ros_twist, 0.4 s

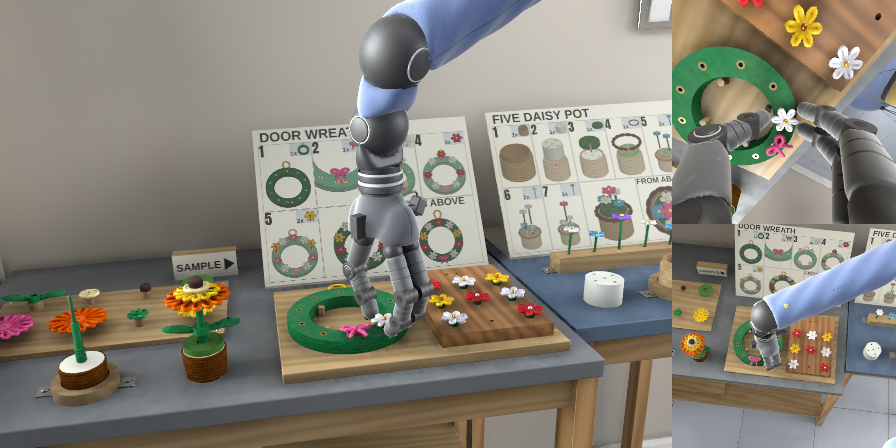R 590 200 57, -1 0 -100, -97 -23 1, 36, tips 0 -30 177, 15 26 177, -15 30 178. Camera -99 582 442, 87 -40 -30, -43 -90 -5

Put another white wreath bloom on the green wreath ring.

twist: {linear: {x: -0.008, y: -0.019, z: 0.048}, angular: {x: -0.02, y: -0.01, z: 0.02}}
gripper: {position: 0.038}
thumb: {thumb_x: 0.000, thumb_y: -0.002, thumb_z: 0.000}
index: {index_x: 0.000, index_y: 0.003, index_z: 0.002}
middle: {middle_x: 0.000, middle_y: 0.000, middle_z: 0.000}
